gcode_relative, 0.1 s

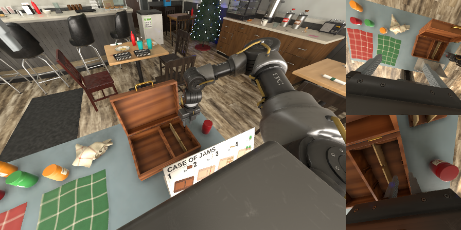R 456 -291 129, 0 0 -100, 1 -100 0, 28. L 488 200 596, 0 0 -100, 0 -100 0, 110. Base. Head -26 49. Camera 121 -34 672, 59 -29 -75, -43 -90 0

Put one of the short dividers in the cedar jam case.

T1 G91 G1 X4.2 Y-18.6 Z5.2
